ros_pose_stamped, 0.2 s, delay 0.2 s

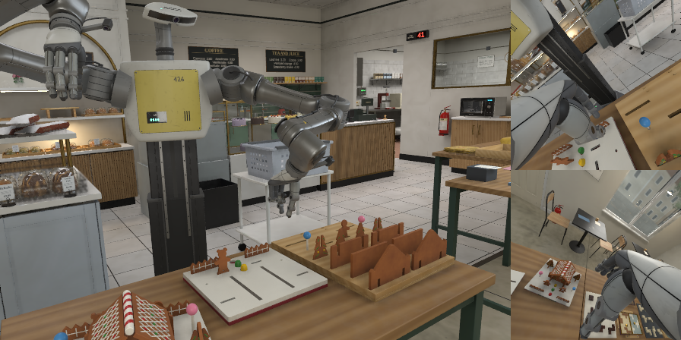R 603 -200 1323, 0 0 -100, 100 0 0, 104, tips 9 -10 133, 25 112 135, 7 113 135, -11 113 131. L 462 311 964, -4 -3 -100, 93 37 -5, 8, tips 16 -33 134, 17 -68 136, 7 -47 80, -11 -43 71. Base. Camera 1492 -14 1298, -96 22 -19, 23 97 -4
right_pose: {position: {x: 0.6027, y: -0.2001, z: 1.3228}, orientation: {x: -0.707, y: -0.707, z: 0.001, w: 0.001}}
right_gripper: {position: 0.1037}
right_thumb: {thumb_x: 0.0088, thumb_y: -0.0100, thumb_z: 0.1331}
right_index: {index_x: 0.0249, index_y: 0.1122, index_z: 0.1349}
right_middle: {middle_x: 0.0065, middle_y: 0.1127, middle_z: 0.1353}
right_ring: {ring_x: -0.0114, ring_y: 0.1131, ring_z: 0.1313}
left_pose: {position: {x: 0.4622, y: 0.3114, z: 0.9641}, orientation: {x: -0.561, y: -0.827, z: 0.025, w: 0.010}}
left_gripper: {position: 0.0078}
left_thumb: {thumb_x: 0.0157, thumb_y: -0.0333, thumb_z: 0.1343}
left_index: {index_x: 0.0169, index_y: -0.0677, index_z: 0.1356}
left_middle: {middle_x: 0.0070, middle_y: -0.0469, middle_z: 0.0797}
left_ring: {ring_x: -0.0110, ring_y: -0.0431, ring_z: 0.0708}
base: {forward: 0.0000, left: 0.0000, turn_left: 0.000}

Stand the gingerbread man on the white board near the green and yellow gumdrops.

right_pose: {position: {x: 0.6025, y: -0.1994, z: 1.3230}, orientation: {x: -0.707, y: -0.707, z: 0.001, w: 0.000}}
left_pose: {position: {x: 0.4281, y: 0.4251, z: 0.9615}, orientation: {x: -0.561, y: -0.827, z: 0.023, w: 0.013}}
left_gripper: {position: 0.0077}
left_thumb: {thumb_x: 0.0159, thumb_y: -0.0334, thumb_z: 0.1343}
left_index: {index_x: 0.0164, index_y: -0.0676, index_z: 0.1361}
left_middle: {middle_x: 0.0070, middle_y: -0.0470, middle_z: 0.0798}
left_ring: {ring_x: -0.0110, ring_y: -0.0431, ring_z: 0.0709}
base: {forward: 0.0000, left: -0.0001, turn_left: 0.000}
